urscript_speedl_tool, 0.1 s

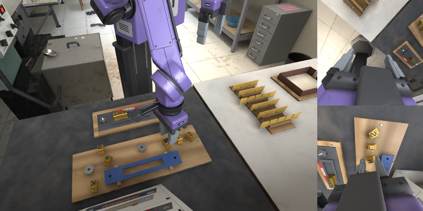R 25 471 336, 0 100 0, 54 0 -84, 30. L 174 295 635, 0 100 0, -68 0 -73, 94. Base. Camera 526, -1 71 70, 100 1 0

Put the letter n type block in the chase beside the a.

speedl(in_tool([0.004, -0.001, 0.037, 0.00, 0.00, 0.00]), a=5) # right
rq_move(173) # right
speedl(in_tool([0.000, 0.000, 0.000, 0.00, 0.00, 0.00]), a=5) # left
rq_move(0) # left
set_base([0.000, 0.000, 0.00])
